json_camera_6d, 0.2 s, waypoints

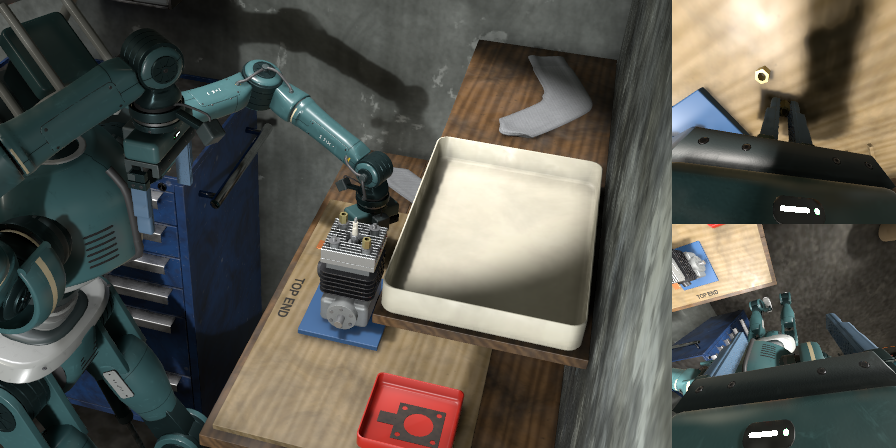R -230 -33 1229, -3 80 60, -29 56 -77, 110. L 71 58 1956, -3 81 59, 85 -29 44, 13. Base. Camera 1240, 3 -80 -60
{"right": {"position": [-0.230, -0.033, 1.229], "rotation": [0.958, 0.194, -0.213, -0.286, 0.565, -0.774], "gripper": 0.110}, "left": {"position": [0.071, 0.058, 1.956], "rotation": [-0.529, -0.511, 0.678, 0.848, -0.294, 0.440], "gripper": 0.013}, "base": [0.000, 0.000, 0.000]}

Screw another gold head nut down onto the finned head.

{"right": {"position": [-0.230, -0.034, 1.229], "rotation": [0.958, 0.194, -0.213, -0.286, 0.565, -0.774], "gripper": 0.110}, "left": {"position": [0.052, 0.003, 1.891], "rotation": [-0.872, -0.305, 0.381, 0.488, -0.507, 0.710], "gripper": 0.000}, "base": [0.000, 0.000, -0.001]}
